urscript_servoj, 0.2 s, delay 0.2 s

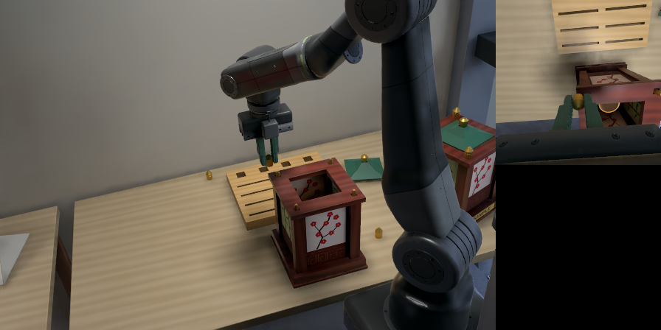R joints -32 21 93 0 66 35, 449 171 254, 0 0 -100, -5 -100 0, 17. Torso joints 450. Camera -479 452 899, 80 -20 -56, -31 -95 -10
servoj([-0.5654, 0.3722, 1.6152, 0.0028, 1.1498, 0.6147])
rq_move(216)
set_torso([0.450])

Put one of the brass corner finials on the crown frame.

servoj([-0.5579, 0.3440, 1.6748, -0.0044, 1.1241, 0.6161])
rq_move(254)
